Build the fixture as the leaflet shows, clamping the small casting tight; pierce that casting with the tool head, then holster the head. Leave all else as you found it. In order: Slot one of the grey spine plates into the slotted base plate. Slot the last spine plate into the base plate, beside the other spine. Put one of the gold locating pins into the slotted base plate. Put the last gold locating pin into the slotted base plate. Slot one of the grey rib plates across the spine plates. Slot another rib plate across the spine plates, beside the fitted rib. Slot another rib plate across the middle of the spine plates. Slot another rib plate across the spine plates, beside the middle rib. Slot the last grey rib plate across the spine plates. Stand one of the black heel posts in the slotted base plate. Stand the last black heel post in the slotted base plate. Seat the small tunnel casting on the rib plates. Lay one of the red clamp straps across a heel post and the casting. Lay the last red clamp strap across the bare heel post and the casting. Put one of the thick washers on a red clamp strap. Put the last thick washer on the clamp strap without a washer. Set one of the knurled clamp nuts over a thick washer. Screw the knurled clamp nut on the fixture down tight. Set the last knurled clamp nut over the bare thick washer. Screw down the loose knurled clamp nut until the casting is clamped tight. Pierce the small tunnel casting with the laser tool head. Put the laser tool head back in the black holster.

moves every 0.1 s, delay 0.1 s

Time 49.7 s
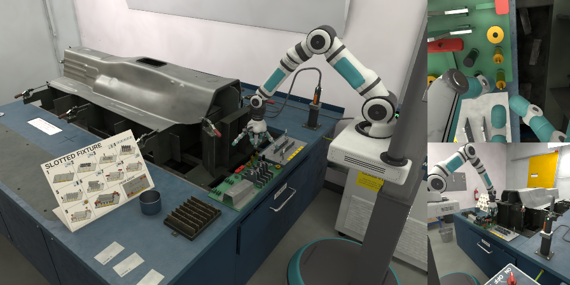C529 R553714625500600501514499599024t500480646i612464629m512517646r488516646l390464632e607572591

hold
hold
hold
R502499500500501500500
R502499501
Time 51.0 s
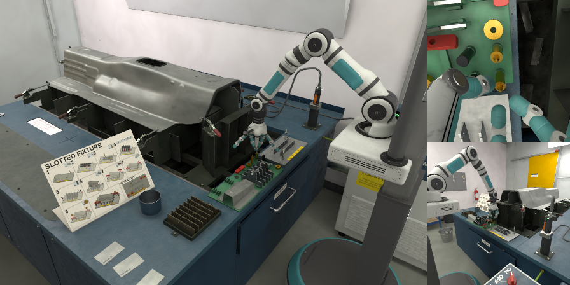C529 R555722629500600499514501599024t500480646i612464629m512517646r488516646l390464632e606576594

R503522503
R502516500
R501511500
R501505500
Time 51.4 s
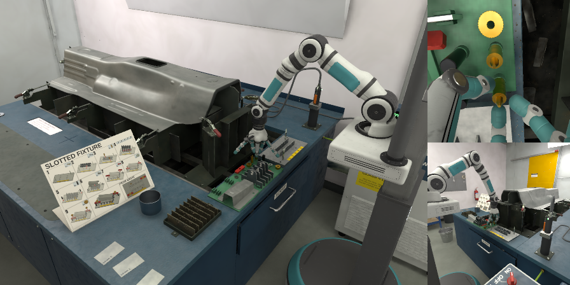C529 R557731630500600499514501599024t500480646i612464629m512517646r488516646l390464632e603583598

hold
hold
Rt500503500m499498500r502498500l497499497
Rt500505500m498496500r503496500
hold
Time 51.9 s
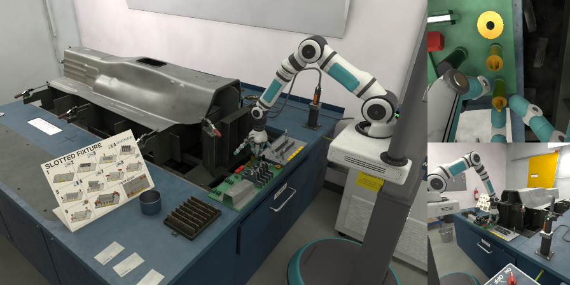C529 R556732630500600500514500599022t500481646i612464629m511516646r489515646l390464632e602584598

Rt500505500m497496500r503496500
Rt500505500m497496500r503496500
Rt500505500m497496500r503496500
Rt500505497m497496497r503495497
